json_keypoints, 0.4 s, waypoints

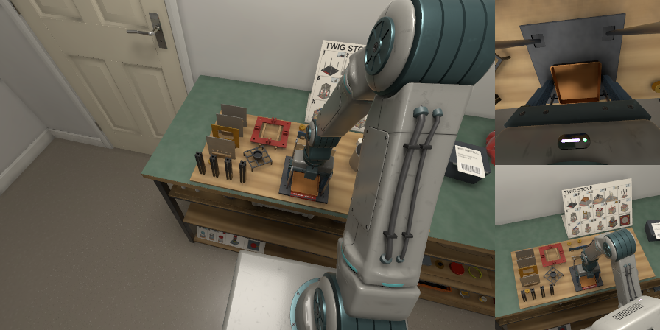R 440 59 38, 0 0 -100, -5 -100 0, 98. Camera -5 164 709, 57 11 -81, 19 -98 0
{"arm": {"points": [440.6, 59.3, 157.6, 443.2, 118.4, 37.6, 437.2, 0.2, 37.6]}}

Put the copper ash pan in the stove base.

{"arm": {"points": [440.9, 59.0, 157.6, 443.4, 116.4, 37.7, 437.6, 1.7, 37.6]}}
